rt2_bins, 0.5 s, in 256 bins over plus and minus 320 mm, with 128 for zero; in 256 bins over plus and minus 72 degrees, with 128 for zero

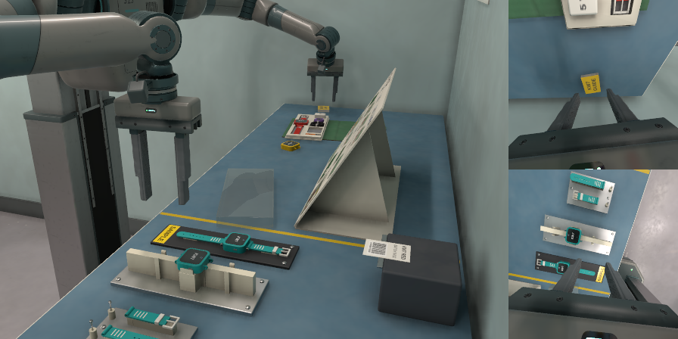R 392 -409 136, -1 0 -100, -100 -8 1, 57. L 452 727 51, -8 45 -89, -98 -18 0, 66. Base. Camera 768 -1043 472, -30 88 -38, 95 32 -1

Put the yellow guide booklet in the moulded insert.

0 128 128 128 128 128 128 141 128 128 127 129 128 128 124 128 128 128
